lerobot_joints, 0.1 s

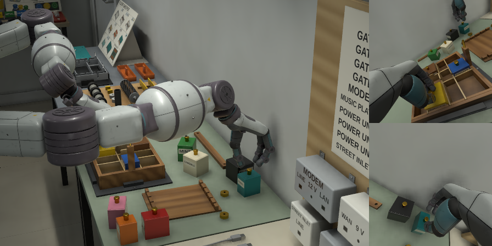R joints 127 40 -100 69 74 -55 38, 993 -304 960, 0 -1 -100, 100 -5 0, 31, tips 21 32 153, 34 84 155, 9 84 154. L joints 131 35 -101 130 56 -91 103, 615 24 947, 1 3 -100, -99 -13 -1, 6, tips 21 -45 154, 34 -71 154, 9 -71 154. Torso joints 376. Base. Camera 364 -1605 1708, 29 87 -40, 95 -32 -2
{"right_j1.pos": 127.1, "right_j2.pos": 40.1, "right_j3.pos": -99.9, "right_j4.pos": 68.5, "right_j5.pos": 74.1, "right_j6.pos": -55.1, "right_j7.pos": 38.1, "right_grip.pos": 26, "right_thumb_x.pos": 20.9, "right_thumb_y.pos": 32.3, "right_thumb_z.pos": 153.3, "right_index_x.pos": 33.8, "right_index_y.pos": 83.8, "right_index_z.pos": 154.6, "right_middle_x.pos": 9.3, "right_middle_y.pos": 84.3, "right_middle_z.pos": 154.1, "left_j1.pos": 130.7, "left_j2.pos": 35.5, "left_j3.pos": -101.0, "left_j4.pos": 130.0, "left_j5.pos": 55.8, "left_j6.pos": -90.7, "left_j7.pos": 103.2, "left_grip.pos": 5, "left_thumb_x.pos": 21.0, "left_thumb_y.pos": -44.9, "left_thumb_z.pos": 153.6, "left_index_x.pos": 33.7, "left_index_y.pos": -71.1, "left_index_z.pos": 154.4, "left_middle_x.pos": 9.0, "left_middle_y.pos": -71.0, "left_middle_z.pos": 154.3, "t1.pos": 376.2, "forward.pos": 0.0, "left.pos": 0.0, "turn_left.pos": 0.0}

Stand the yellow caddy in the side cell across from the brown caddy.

{"right_j1.pos": 126.8, "right_j2.pos": 40.1, "right_j3.pos": -99.9, "right_j4.pos": 68.6, "right_j5.pos": 73.9, "right_j6.pos": -54.8, "right_j7.pos": 38.2, "right_grip.pos": 24, "right_thumb_x.pos": 21.0, "right_thumb_y.pos": 35.3, "right_thumb_z.pos": 153.3, "right_index_x.pos": 33.8, "right_index_y.pos": 81.8, "right_index_z.pos": 154.6, "right_middle_x.pos": 9.3, "right_middle_y.pos": 83.3, "right_middle_z.pos": 154.1, "left_j1.pos": 130.6, "left_j2.pos": 35.4, "left_j3.pos": -101.2, "left_j4.pos": 130.1, "left_j5.pos": 55.7, "left_j6.pos": -90.7, "left_j7.pos": 103.3, "left_grip.pos": 0, "left_thumb_x.pos": 21.0, "left_thumb_y.pos": -48.9, "left_thumb_z.pos": 152.6, "left_index_x.pos": 33.1, "left_index_y.pos": -68.5, "left_index_z.pos": 153.6, "left_middle_x.pos": 8.8, "left_middle_y.pos": -67.3, "left_middle_z.pos": 152.7, "t1.pos": 376.0, "forward.pos": 0.1, "left.pos": -0.1, "turn_left.pos": 0.0}
